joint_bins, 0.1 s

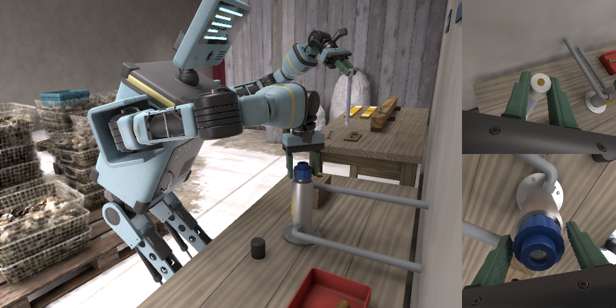R joints 134 20 -98 91 -79 86 130, 524 -64 216, 1 0 -100, -87 -50 -1, 65. L joints 124 57 -53 83 -80 77 -14, 629 331 476, 61 -54 -58, -67 -75 -1, 21. Torso joints 360. Base. Camera 659 -931 566, -37 88 -31, 93 37 -5

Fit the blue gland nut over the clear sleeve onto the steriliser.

125 129 131 129 126 129 85 152 128 128 128 128 128 128 128 37 128 128 128 128
